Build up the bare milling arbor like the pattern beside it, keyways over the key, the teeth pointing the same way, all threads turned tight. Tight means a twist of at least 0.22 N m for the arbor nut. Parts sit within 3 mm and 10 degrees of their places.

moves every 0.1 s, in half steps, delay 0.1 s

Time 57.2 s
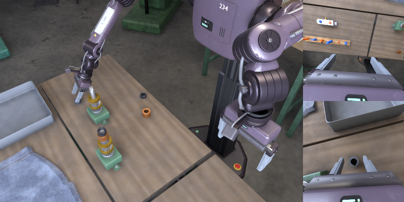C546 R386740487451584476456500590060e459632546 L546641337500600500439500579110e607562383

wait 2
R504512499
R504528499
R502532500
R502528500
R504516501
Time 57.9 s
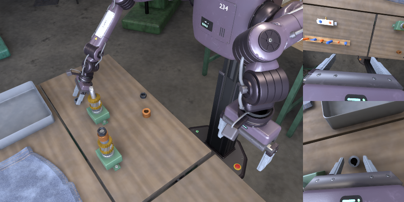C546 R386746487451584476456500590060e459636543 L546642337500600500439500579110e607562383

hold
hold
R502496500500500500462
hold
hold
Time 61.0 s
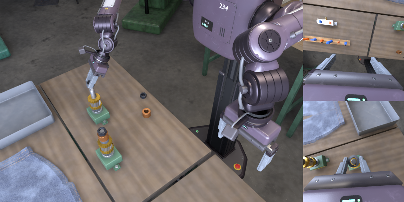C546 R417696463450584479462500592035e458617550 L546642337500600500439500579110e607562383

R502498500
hold
R502498500
R502498500
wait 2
R503508503
R503518503
R502526500
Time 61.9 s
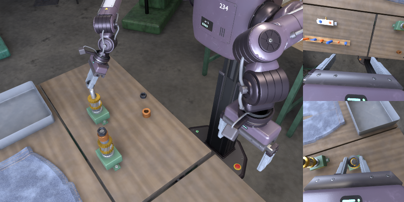C546 R418698463450584479462500592035e458617549 L546642337500600500439500579110e607562383

R502532500e495504488
R501542502
R501548502
R504546501
R502536500
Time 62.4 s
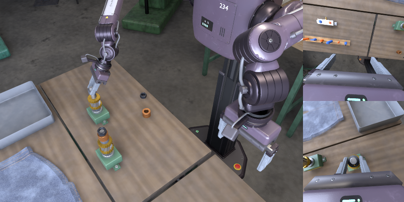C546 R417710463449584479462500592035e457621547 L546642337500600500439500579110e607562383

R504526501
R503516503
R503508503
hold
hold
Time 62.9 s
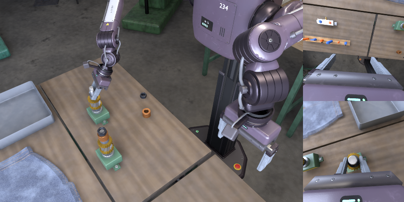C546 R417715463449584479462500592035e457622546 L546641337500600500439500579110e607562383

hold
R502498500500500500500
hold
hold
hold
R501498502500500500525
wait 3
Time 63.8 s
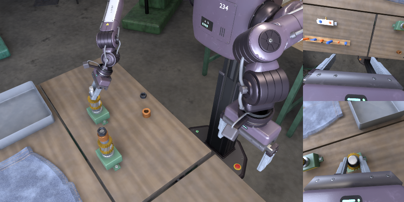C546 R417715463450584479462500592040e457622546 L546642337500600500439500579110e607562383

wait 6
R501500502
hold
hold
hold
R521490507
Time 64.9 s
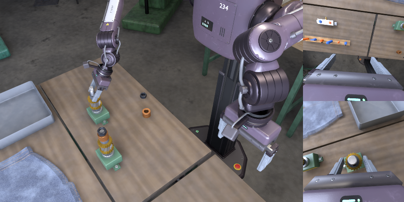C546 R417715463449584479462500592060e457622546 L546642337500600500439500579110e607562383

R544484513
R566482517
R583486515500498500500
R590496510
R592508505500498500504
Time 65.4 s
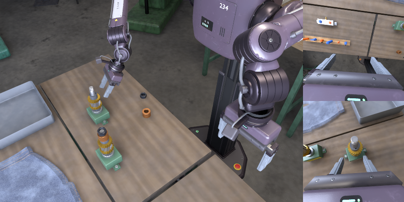C546 R436712467450584479461500592060e459622551 L546641337500600500439500579110e607562383

R589518498500496500500e493512478
R588528493500496498506e488516464
R584536493
R583542490500498500500
R580548487
